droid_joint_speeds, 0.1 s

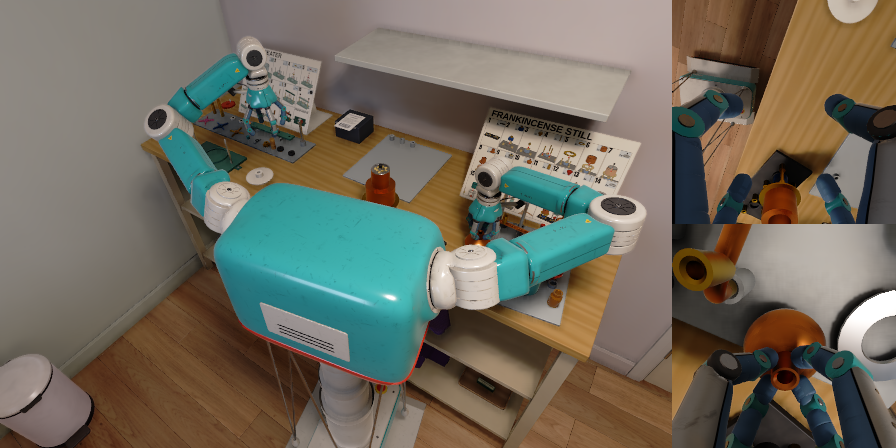R joints 74 66 -74 114 -92 82 86, 418 -261 933, 1 -1 -100, -92 38 -1, 18, tips 0 -15 124, 16 0 125, 0 16 125, -15 0 124. L joints 80 83 -43 103 -70 115 100, 393 382 1177, 0 0 -100, 57 82 0, 80, tips 0 47 123, 47 0 123, 0 -46 123, -47 0 123. Torso joints 451. Base. Camera -469 -287 1798, 63 35 -70, 41 -91 -8

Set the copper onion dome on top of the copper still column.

[0.00, 0.00, 0.00, 0.00, 0.00, 0.00, 0.00, 0.99, 0.000, 0.057, -0.022, -0.071, 0.000, -0.029, 0.000, -0.066, -0.029, 0.031, 0.000, -0.031, 0.00, 0.00, 0.00, 0.00, 0.00, 0.00, 0.00, 0.37, 0.000, 0.000, 0.000, 0.000, 0.000, 0.000, 0.000, 0.000, 0.000, 0.000, 0.000, 0.000, 0.000, 0.000, 0.000, 0.00]
